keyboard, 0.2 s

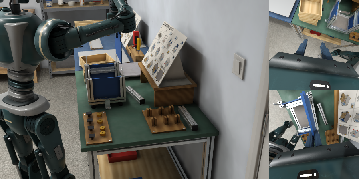R -98 442 1733, -1 100 0, 98 1 19, 5. L -614 491 1893, 62 77 18, 28 0 -96, 46. Base. Camera 1641, -1 41 91, 100 2 0

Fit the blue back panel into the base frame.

R> a2 f23 w12 x4
